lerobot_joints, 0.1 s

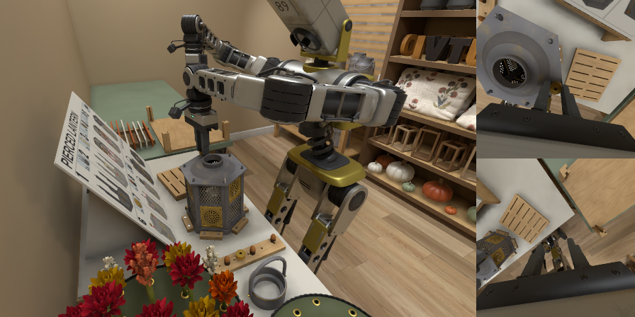R joints 127 81 -95 119 -68 114 -108, 307 -349 313, 0 0 -100, -48 -88 0, 45. L joints 100 2 -93 84 -79 89 -91, 407 -67 200, 0 0 -100, 13 -99 0, 22. Torso joints 424. Base. Camera 654 588 546, -43 -76 -48, -87 49 0
{"right_j1.pos": 127.5, "right_j2.pos": 80.9, "right_j3.pos": -95.2, "right_j4.pos": 119.1, "right_j5.pos": -67.9, "right_j6.pos": 114.1, "right_j7.pos": -108.4, "right_grip.pos": 41, "left_j1.pos": 100.5, "left_j2.pos": 2.2, "left_j3.pos": -92.8, "left_j4.pos": 83.8, "left_j5.pos": -79.4, "left_j6.pos": 88.9, "left_j7.pos": -91.1, "left_grip.pos": 20, "t1.pos": 423.6, "forward.pos": 0.0, "left.pos": 0.0, "turn_left.pos": 0.0}

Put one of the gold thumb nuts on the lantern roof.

{"right_j1.pos": 127.5, "right_j2.pos": 80.9, "right_j3.pos": -95.2, "right_j4.pos": 119.2, "right_j5.pos": -67.8, "right_j6.pos": 114.2, "right_j7.pos": -108.4, "right_grip.pos": 41, "left_j1.pos": 99.2, "left_j2.pos": 2.2, "left_j3.pos": -91.2, "left_j4.pos": 83.9, "left_j5.pos": -80.9, "left_j6.pos": 90.3, "left_j7.pos": -119.6, "left_grip.pos": 13, "t1.pos": 423.5, "forward.pos": -0.1, "left.pos": 0.0, "turn_left.pos": 0.0}
